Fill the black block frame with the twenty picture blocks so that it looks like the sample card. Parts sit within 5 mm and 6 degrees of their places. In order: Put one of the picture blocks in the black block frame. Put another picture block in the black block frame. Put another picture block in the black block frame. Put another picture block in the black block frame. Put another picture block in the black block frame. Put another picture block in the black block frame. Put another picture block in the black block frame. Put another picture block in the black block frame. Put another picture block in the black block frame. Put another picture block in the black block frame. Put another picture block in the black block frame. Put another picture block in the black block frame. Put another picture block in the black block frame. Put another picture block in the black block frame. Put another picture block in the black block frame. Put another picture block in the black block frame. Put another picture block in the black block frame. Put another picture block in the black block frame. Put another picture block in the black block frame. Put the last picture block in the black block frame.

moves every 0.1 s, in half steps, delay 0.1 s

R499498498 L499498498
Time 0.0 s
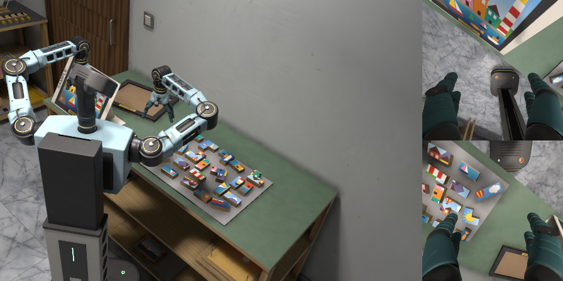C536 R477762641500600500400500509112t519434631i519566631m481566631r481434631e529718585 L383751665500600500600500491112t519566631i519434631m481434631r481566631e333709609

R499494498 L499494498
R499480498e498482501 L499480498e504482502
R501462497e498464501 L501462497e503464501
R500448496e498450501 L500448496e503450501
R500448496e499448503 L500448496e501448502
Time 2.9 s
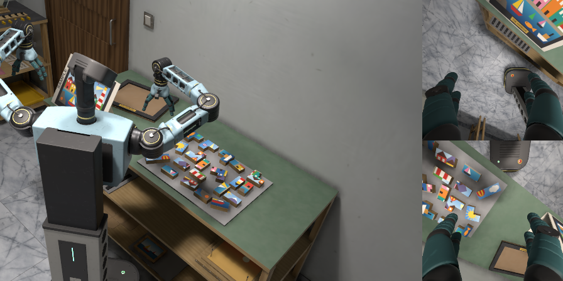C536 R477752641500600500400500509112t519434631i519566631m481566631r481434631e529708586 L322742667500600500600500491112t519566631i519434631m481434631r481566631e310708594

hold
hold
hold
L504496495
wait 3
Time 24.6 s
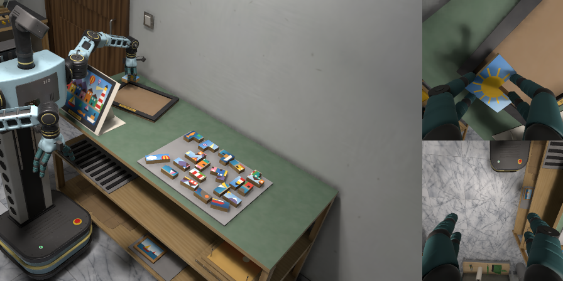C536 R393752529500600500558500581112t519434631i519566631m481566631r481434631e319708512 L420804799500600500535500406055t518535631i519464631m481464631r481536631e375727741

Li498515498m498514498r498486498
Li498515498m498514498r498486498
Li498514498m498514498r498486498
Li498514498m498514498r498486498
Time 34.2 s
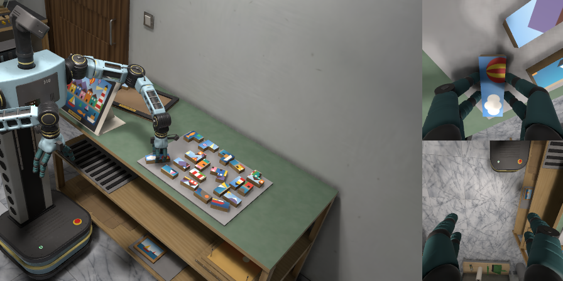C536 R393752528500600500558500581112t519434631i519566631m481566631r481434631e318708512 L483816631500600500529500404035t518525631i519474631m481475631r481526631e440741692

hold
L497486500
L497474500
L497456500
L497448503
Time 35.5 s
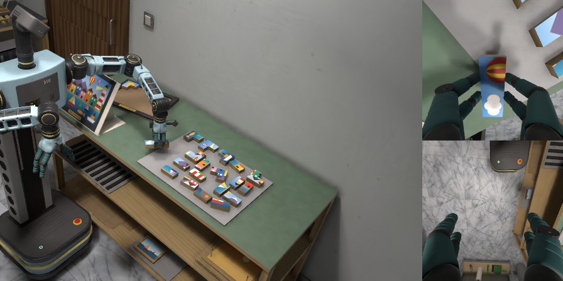C536 R393752529500600500558500581112t519434631i519566631m481566631r481434631e318708512 L477805657501600499518499402035t518525631i519475631m481475631r481525631e429733715

L461494671501524501500
L461496671501522501500
L461496671501522501500e405464572
L461498671501522501500e401466562
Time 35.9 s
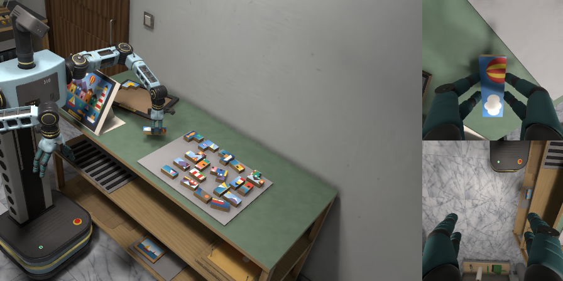C536 R393752528500600500558500581112t519434631i519566631m481566631r481434631e318708512 L472805680501600500507500400035t518525631i519475631m481475631r481525631e414726729

L462498669501522501500e406474550
L462498669500522500500
L462498669500522500500
L462498669500522500500
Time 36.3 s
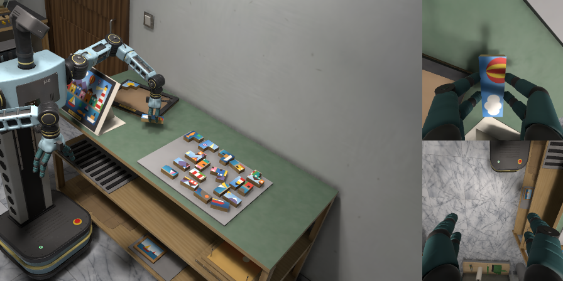C536 R393752529500600500558500581112t519434631i519566631m481566631r481434631e319708512 L466805707500600499494499400035t518525631i519475631m481475631r481525631e399722737

L462498669503522500500
L462498669503522500500e446494514
L462500669503522500500
L462502669501524499500
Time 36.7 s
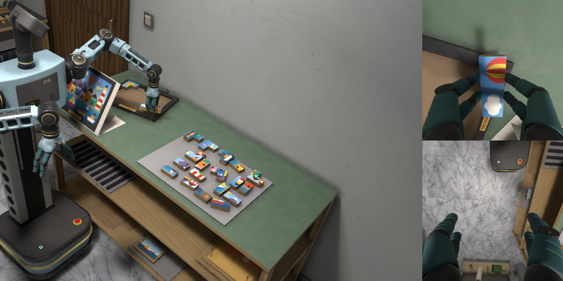C536 R393752528500600500558500581112t519434631i519566631m481566631r481434631e319708512 L461805733500600500483500402035t518525631i519475631m481475631r481525631e390720739

L461502671500524500500
L461504671501524499500
L462504669503522500500
L462504667503522500500e521538499
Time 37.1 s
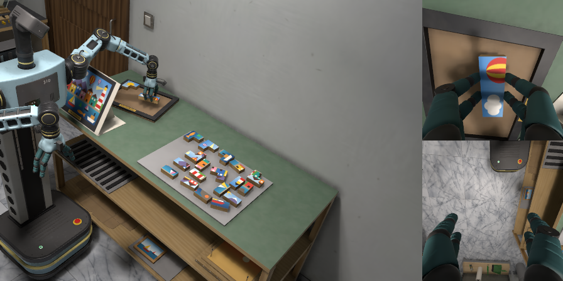C536 R393752529500600500558500581112t519434631i519566631m481566631r481434631e319708512 L455806760500600499470499405035t518525631i519475631m481475631r481525631e387722740

L466504654503520500500
L469506634503518500500
L475506603503514500500
L484504572503510500500
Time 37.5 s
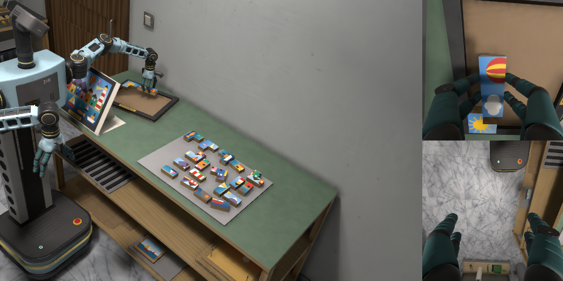C536 R393752529500600500558500581112t519434631i519566631m481566631r481434631e319708512 L450807784500600499461499408035t518525631i519475631m481475631r481525631e394729738

L491500542
L497498520503504500500
L499498507
hold
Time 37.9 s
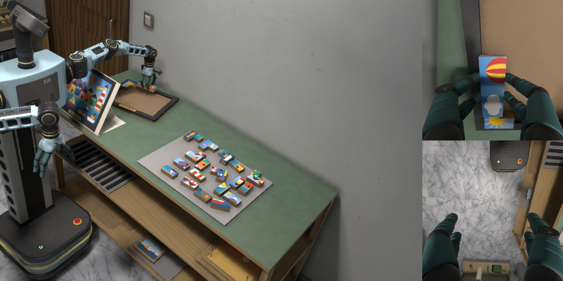C536 R393752528500600500558500581112t519434631i519566631m481566631r481434631e319708512 L448808791500600499457499410035t518525631i519475631m481475631r481525631e398732737

hold
L499498499501500499500
hold
hold
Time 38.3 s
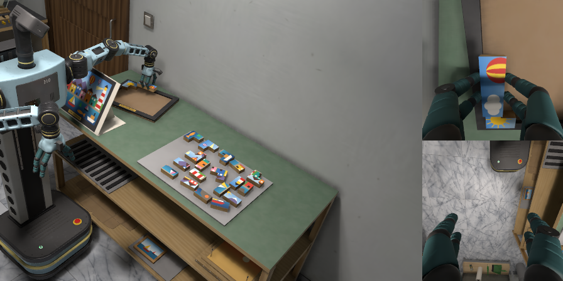C536 R393752529500600500558500581112t519434631i519566631m481566631r481434631e319708512 L449808791500600500457500410035t518525631i519475631m481475631r481525631e398731737

hold
L496498499
L493500499
L492502497
L492504497
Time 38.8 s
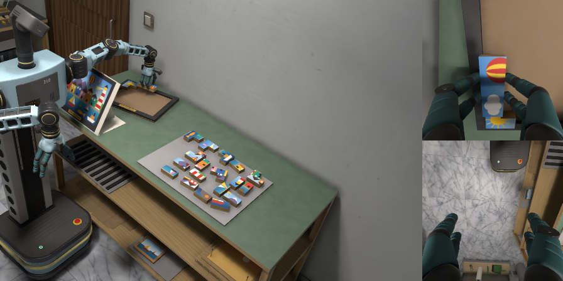C536 R393752528500600500558500581112t519434631i519566631m481566631r481434631e319708512 L448808791500600500457500410035t518525631i519475631m481475631r481525631e397731737

L494506497
L494510497
L496512499
L496514499
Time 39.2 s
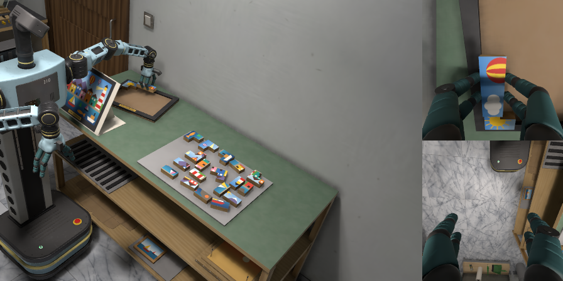C536 R393752528500600500558500581112t519434631i519566631m481566631r481434631e319708512 L448810790500600500457500410035t518525631i519475631m481475631r481525631e397732737

L499514499
L499514499
L497512500
L497512500
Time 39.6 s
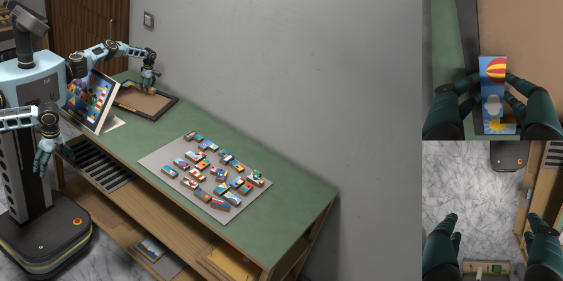C536 R393752529500600500558500581112t519434631i519566631m481566631r481434631e319708512 L448812790500600500457500410035t518525631i519475631m481475631r481525631e398733737

L497512500
L499512499
L496508504
L494504506t500492498i500513496m500513496r500487496
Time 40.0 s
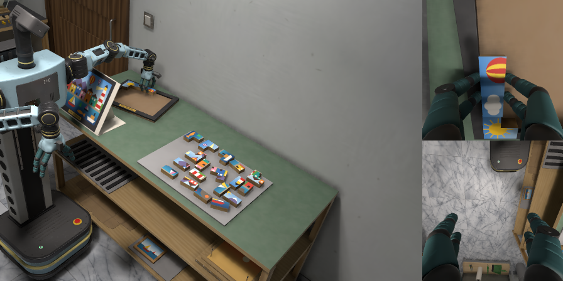C536 R393752529500600500558500581112t519434631i519566631m481566631r481434631e319708512 L448815791500600500457500410035t518525631i519475631m481475631r481525631e399735736

L494500508t500496500i500506499m500506499r500494499
L494498506t500501500i500499500m500499500r500501500
Lt500503500i500497500m500497500r500503500
Lm500497500
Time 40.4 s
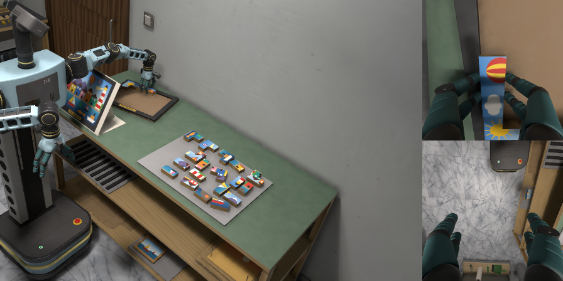C536 R393752528500600500558500581112t519434631i519566631m481566631r481434631e319708512 L447815792500600500457500410038t518527631i519473631m481474631r481528631e400736736

hold
hold
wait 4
L497498497
hold
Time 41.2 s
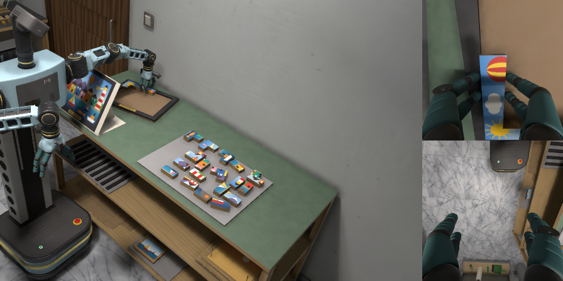C536 R393752529500600500558500581112t519434631i519566631m481566631r481434631e319708512 L447815792500600500457500410041t518528631i519471631m481472631r481529631e400736736

hold
hold
L496480499
L496462496500498500500t500502500i500499500m500498500r500501500
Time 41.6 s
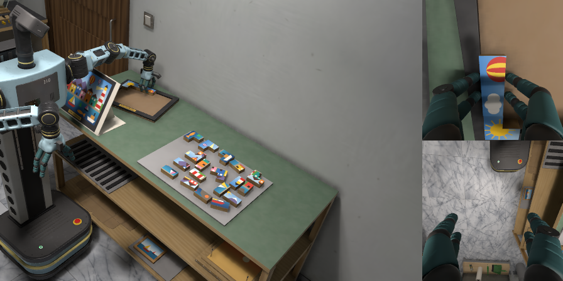C536 R393752529500600500558500581112t519434631i519566631m481566631r481434631e319708512 L447815791500600500457500410041t518528631i519471631m481472631r481529631e400735736

L500458483500490500500i500498500
L509464463500480500500r500502500
L520474429500464500500r500501500
L532480398499450499500
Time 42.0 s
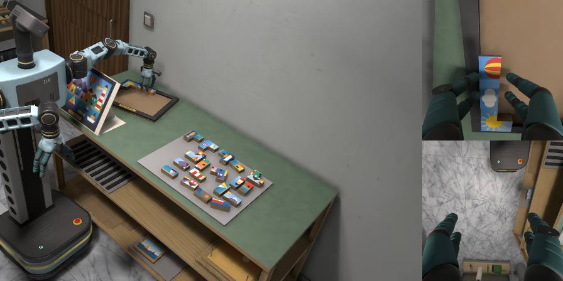C536 R392752529500600500558500581112t519434631i519566631m481566631r481434631e319708512 L448809787500600501465501406044t518530631i519470631m481470631r481530631e395729738

L540484370499434499500e469454508
L548486349499424499500e482462504
L551488335497416500500
L552490331497414500500
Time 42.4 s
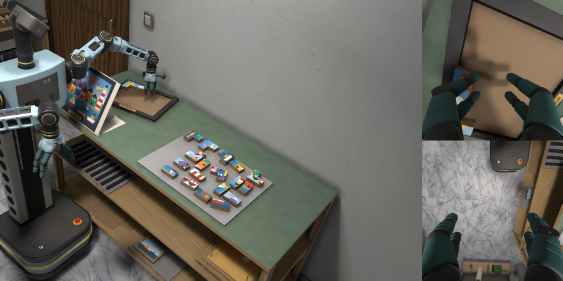C536 R393752528500600500558500581112t519434631i519566631m481566631r481434631e319708512 L456807766500600501502501400044t518530631i519470631m481470631r481530631e390722739

L552494328497412500500
L552496328497412500500
L552498328497412500500e545502486
L553498329499412499500e554514483
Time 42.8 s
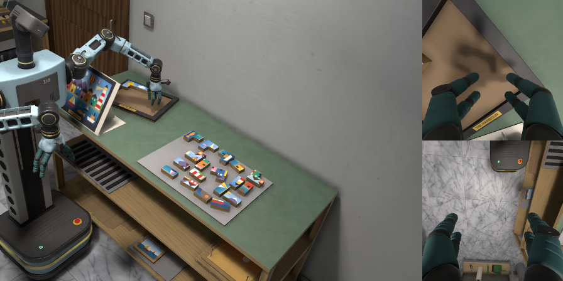C536 R393752528500600500558500581112t519434631i519566631m481566631r481434631e319708512 L465806739500600501547501412044t518530631i519470631m481470631r481530631e395719737

L553498329499412499500
L553498329499412499500
L552498331499410499500
L552498331499410499500
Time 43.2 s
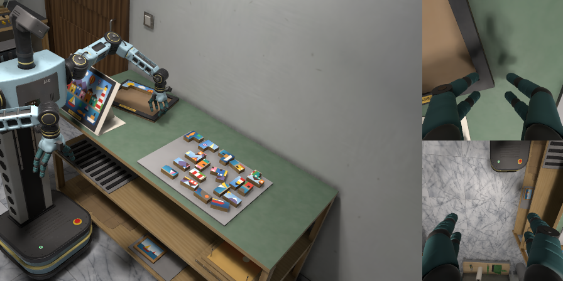C536 R393752528500600500558500581112t519434631i519566631m481566631r481434631e319708512 L474806713500600501582500443044t518530631i519470631m481470631r481530631e406722734

L552498331499410499500
L553500329497412500500
L553500329499412499500
L553502329499412499500
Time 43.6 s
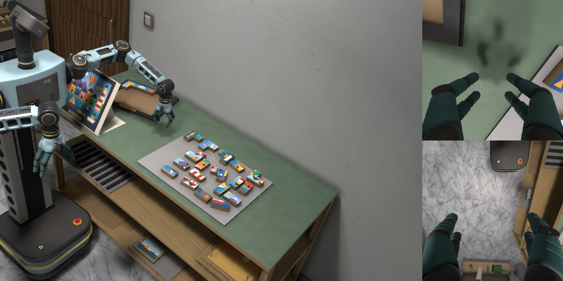C536 R393752528500600500558500581112t519434631i519566631m481566631r481434631e319708512 L484807683500600500600500494044t518530631i519470631m481470631r481530631e420729725

L553502329500412500500
L552502331500412500500e586544382
L552502331499412499500e580534370
L551502332500414497500e570532358
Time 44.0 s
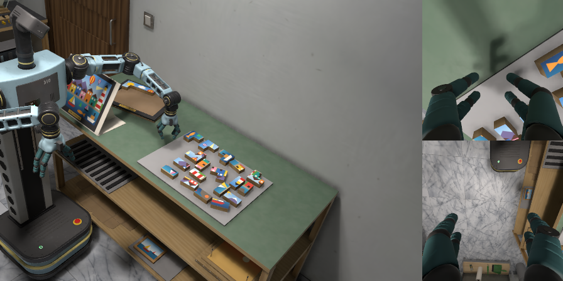C536 R393752528500600500558500581112t519434631i519566631m481566631r481434631e318708512 L492808660499600500594501535044t518530631i519470631m481470631r481530631e434737708

L548502346500420497500e556526358
L542504363500430497500
L532506396500444497500
L520506427500460497500
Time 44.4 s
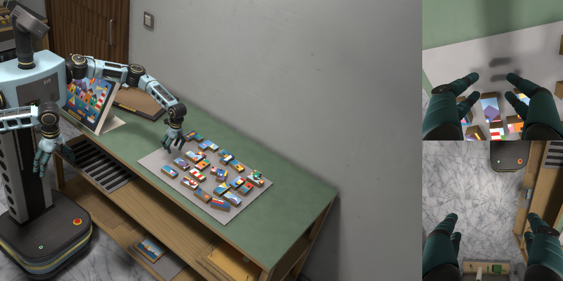C536 R393752528500600500558500581112t519434631i519566631m481566631r481434631e318708512 L499808638499600500573501568044t518530631i519470631m481470631r481530631e442740687

L510504459
hold
hold
hold
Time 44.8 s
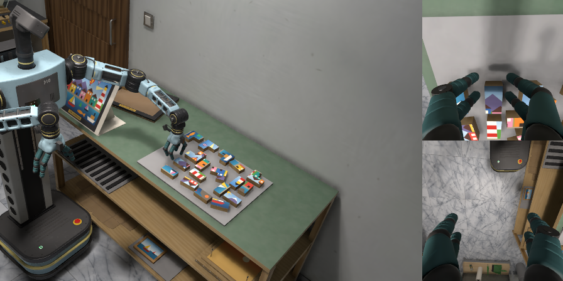C536 R392752528500600500558500581112t519434631i519566631m481566631r481434631e318708512 L501809633500600500566500575044t518530631i519470631m481470631r481530631e442741681

hold
hold
hold
L499498501
L499498504
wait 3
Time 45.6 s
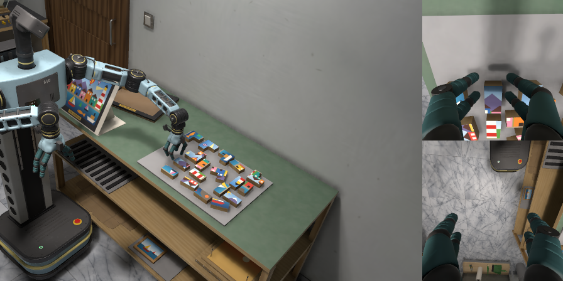C536 R393752528500600500558500581112t519434631i519566631m481566631r481434631e318708512 L501809633500600500566500575044t518530631i519470631m481470631r481530631e442741681

hold
B502500500
B506499500
B513499500
L500500497 B521498501
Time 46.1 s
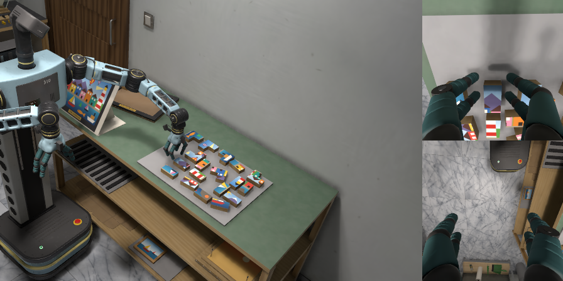C536 R393752528500600500558500581112t519434631i519566631m481566631r481434631e320708510 L502809632500600500566500575044t518530631i519470631m481470631r481530631e444741679

B528498501
B534497501
B540497501
B545497501
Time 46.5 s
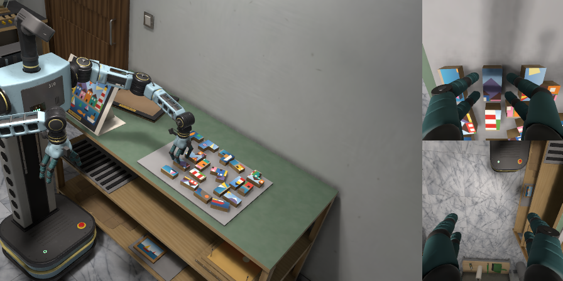C536 R404752519500600500558500581112t519434631i519566631m481566631r481434631e331708501 L512809624500600500566500575044t518530631i519470631m481470631r481530631e455741670

B549496501
B553496501
B556495501
B558495501
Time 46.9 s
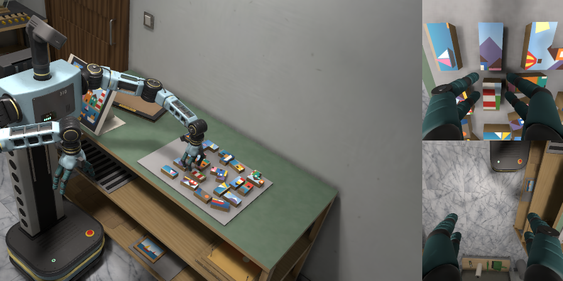C536 R422752504500600500558500582112t519434631i519566631m481566631r481434631e348708487 L530809609500600500565500576044t518530631i519470631m481470631r481530631e471741657

B558495502
B558496502
B557496501
B555496501
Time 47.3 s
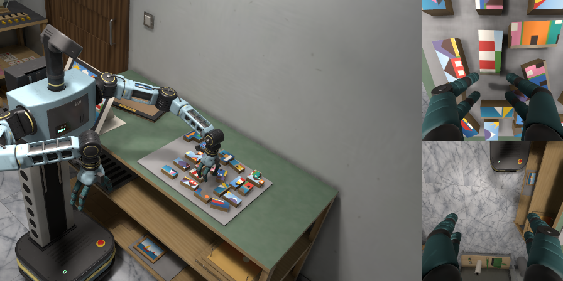C536 R439752491500600500557500582112t519434631i519566631m481566631r481434631e367708471 L547809596500600500565500576044t518530631i519470631m481470631r481530631e490741642

B551496501
B547496501
B543496501
B538497501
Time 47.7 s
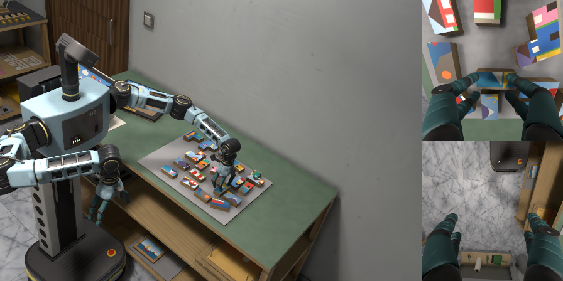C536 R456752477500600500557500582112t519434631i519566631m481566631r481434631e383708458 L563809583500600500565500576044t518530631i519470631m481470631r481530631e505741630

B532498501
B525498501
B518498500
B511499500
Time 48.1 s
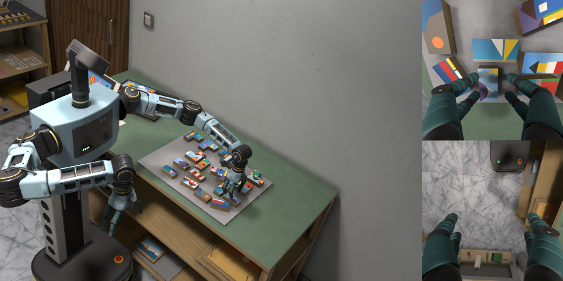C536 R466752469499600500557500582112t519434631i519566631m481566631r481434631e392708451 L573809576500600500565500576044t518530631i519470631m481470631r481530631e514741623

hold
hold
hold
hold
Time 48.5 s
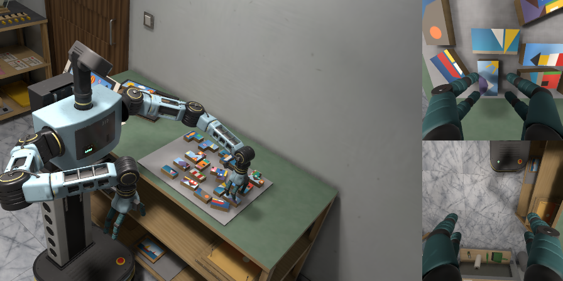C536 R467752469500600500557500582112t519434631i519566631m481566631r481434631e393708450 L574809575500600500565500576044t518530631i519470631m481470631r481530631e515741622

hold
hold
hold
hold
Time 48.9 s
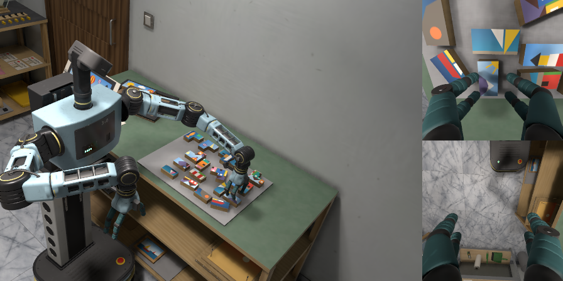C536 R467752468500600500557500582112t519434631i519566631m481566631r481434631e393708450 L574809575500600500565500576044t518530631i519470631m481470631r481530631e515741622

L497498500
L496502496
L496506493
L496508490
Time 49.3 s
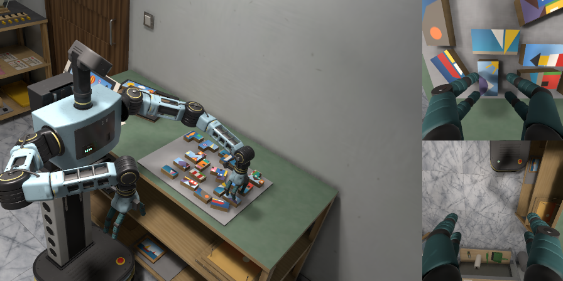C536 R467752468500600500557500582112t519434631i519566631m481566631r481434631e393708450 L574809574500600500565500576044t518530631i519470631m481470631r481530631e515741621

L495508489
L495510489
L495510491
L496512496
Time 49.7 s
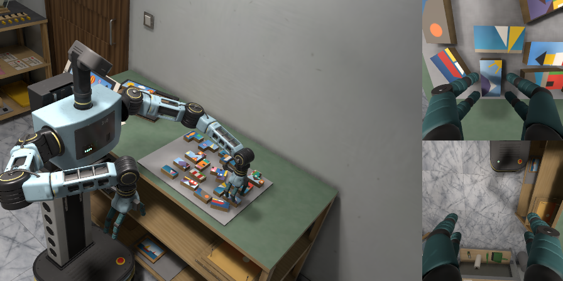C536 R467752468500600500557500582112t519434631i519566631m481566631r481434631e393708450 L574811573500600500565500576044t518530631i519470631m481470631r481530631e515742620

L497514500
L499514501
L499514501
L497514500
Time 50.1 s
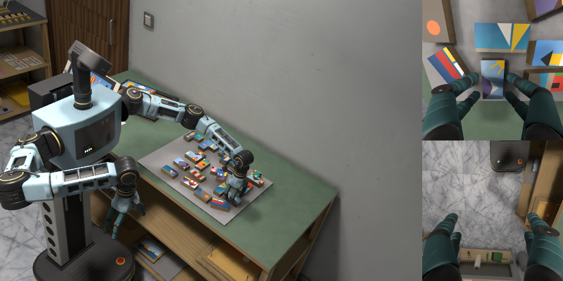C536 R467752468500600500557500582112t519434631i519566631m481566631r481434631e393708450 L574813572500600500565500576044t518530631i519470631m481470631r481530631e515743619

L497512500
L497508500
hold
hold
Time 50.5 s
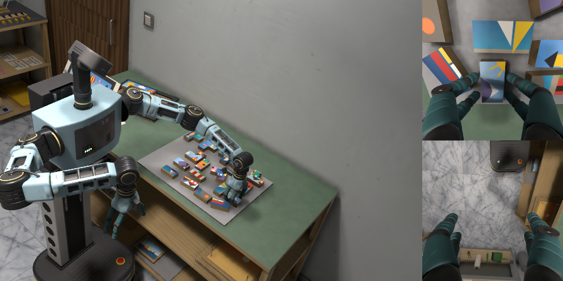C536 R467752468500600500557500582112t519434631i519566631m481566631r481434631e393708450 L574815572500600500565500576044t518530631i519470631m481470631r481530631e514744618

Lt500491500i500509500m500509500r500491500
Lt500498500i500503500m500504500r500496500
Lt500498500m500502500r500498500
Lt500498499i500503499m500503499r500497499
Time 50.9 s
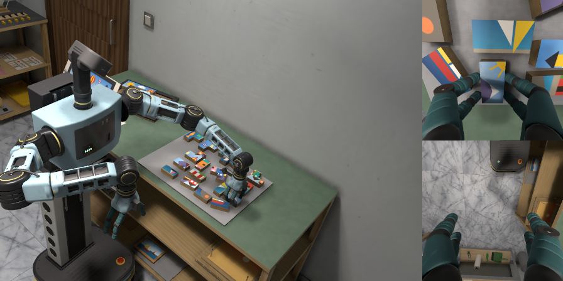C536 R467752468500600500557500582112t519434631i519566631m481566631r481434631e393708450 L574815572500600500565500576039t518527631i519473631m481473631r481527631e514744618

Lt500493499i500509498m500509498r500491498
Lt500490498i500515496m500515496r500485496
Lt500490498i500515496m500516496r500484496
Li500515496r500485496
Lm500515496
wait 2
L496486501
L496474501
L497454500
